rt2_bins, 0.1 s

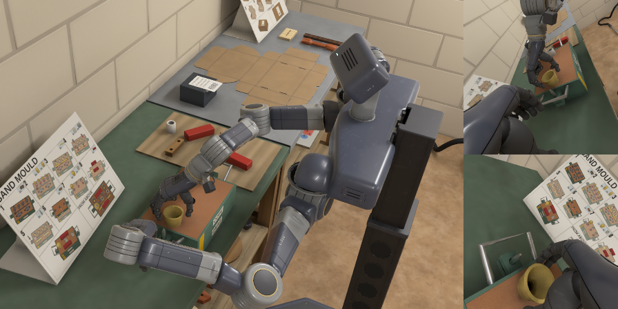R 445 256 978, 0 0 -100, 84 54 0, 67, tips 15 6 124, 24 87 126, 6 87 125, -10 41 63, -22 39 56. L 391 479 1062, 6 -17 -98, -35 92 -17, 62, tips 15 -8 125, 21 -85 126, 4 -85 126, -13 -86 122, -28 -87 109. Base. Camera -123 1276 2109, 29 -73 -61, -91 -42 7

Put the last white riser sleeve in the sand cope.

0 128 128 134 128 128 128 100 128 129 128 128 127 128 128 127 128 128 128 128 128 128 128 128 128 128 128 128 128 90 128 128 128 128 128 128 128 128 128 128 128 128 128 128 128 128 128 128
